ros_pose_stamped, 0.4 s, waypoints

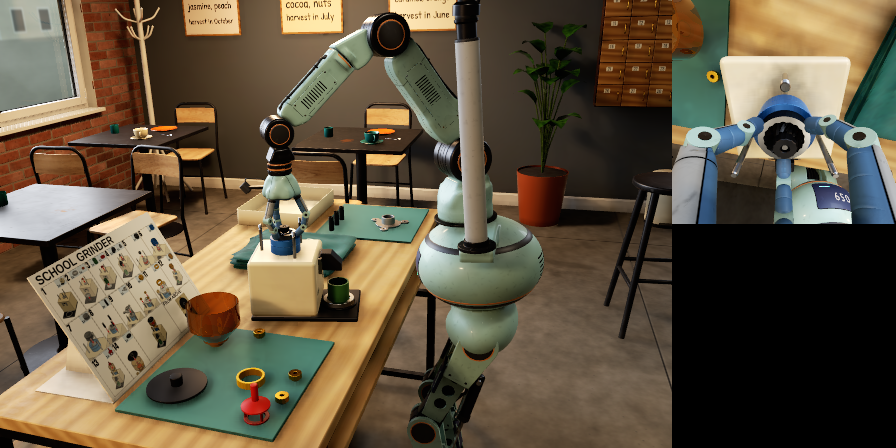R 398 253 214, -2 0 -100, -29 -96 0, 51, tips 0 -33 146, 29 16 146, -30 17 146. Base. Camera -187 1616 738, 29 -90 -33, -95 -30 -3
pose: {position: {x: 0.3981, y: 0.2534, z: 0.2135}, orientation: {x: 0.989, y: -0.148, z: -0.008, w: 0.001}}
gripper: {position: 0.0506}
thumb: {thumb_x: 0.0000, thumb_y: -0.0329, thumb_z: 0.1459}
index: {index_x: 0.0286, index_y: 0.0164, index_z: 0.1458}
middle: {middle_x: -0.0297, middle_y: 0.0166, middle_z: 0.1461}
base: {forward: 0.0000, left: 0.0000, turn_left: 0.000}

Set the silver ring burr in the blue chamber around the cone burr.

pose: {position: {x: 0.3981, y: 0.2534, z: 0.2124}, orientation: {x: 0.989, y: -0.148, z: -0.008, w: 0.001}}
gripper: {position: 0.0604}
thumb: {thumb_x: 0.0000, thumb_y: -0.0393, thumb_z: 0.1460}
index: {index_x: 0.0336, index_y: 0.0189, index_z: 0.1458}
middle: {middle_x: -0.0347, middle_y: 0.0191, middle_z: 0.1463}
